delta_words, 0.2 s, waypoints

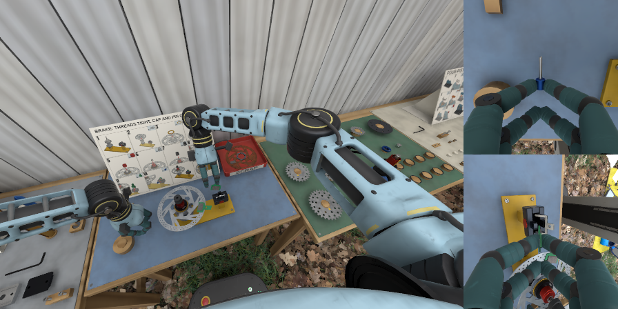R -68 483 295, 14 88 -45, 26 -48 -84, 0, tips 19 -6 129, 19 5 130, -19 5 131, -19 -5 131. L -310 589 181, 0 100 0, 95 0 32, 5, tips 19 10 131, 19 -11 131, -19 -5 130, -19 5 130. Base. Camera 1403, 0 76 65, 100 0 0

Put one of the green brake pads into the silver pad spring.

R left 16 up 8 away 5 tipnear 11 cw 18 tipleft 2t500523486i499464470m500464470r500538469 L right 0 close 5t500484492i498526486m500519489r500482489 B500500500
